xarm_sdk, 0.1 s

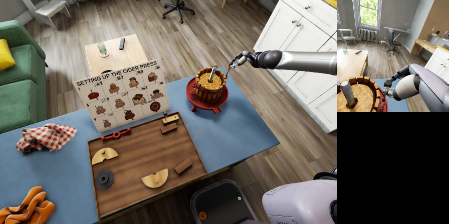R 659 -159 263, 31 49 -81, 84 -54 0, 7, tips 13 25 105, 13 52 105, 5 38 52, -8 36 47. Base. Camera 208 348 850, 46 -18 -87, -36 -93 0
arm.set_servo_cartesian([659.2, -159.1, 262.7, -179.9, -35.4, 57.2])
arm.set_gripper_position(75)
arm.move_thumb(12.9, 25.1, 104.6)
arm.move_index(12.9, 51.7, 105.4)
arm.move_middle(5.5, 37.9, 52.3)
arm.move_ring(-8.3, 35.8, 46.8)
base.move(0.0, 0.0, 0.0)

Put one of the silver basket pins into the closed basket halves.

arm.set_servo_cartesian([658.2, -157.9, 237.5, -179.6, -35.0, 57.0])
arm.set_gripper_position(0)
arm.move_thumb(13.7, 34.2, 102.4)
arm.move_index(14.0, 43.7, 103.4)
arm.move_middle(5.5, 37.9, 52.2)
base.move(0.0, -0.2, 0.0)
